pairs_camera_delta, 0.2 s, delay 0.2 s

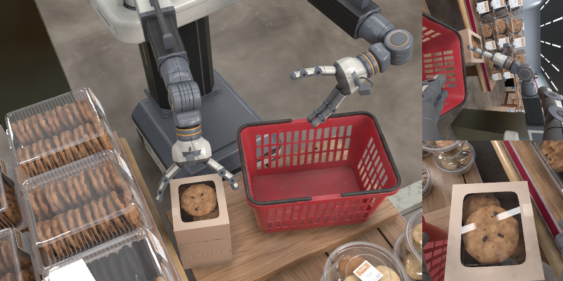R -34 131 1194, 11 94 32, -99 13 -3, 126, tips 0 -94 132, 12 93 134, -12 93 134. L 225 -100 1162, -87 48 5, -41 -67 -62, 126, tips 0 75 145, 12 -74 147, -12 -74 147. Camera 1256, -7 -64 -77

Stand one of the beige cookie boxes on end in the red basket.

R: position x=+2 y=+13 z=+8 thumb thumb_x=+0 thumb_y=+15 thumb_z=+11 index index_x=+0 index_y=-17 index_z=+11 middle middle_x=+0 middle_y=-17 middle_z=+11
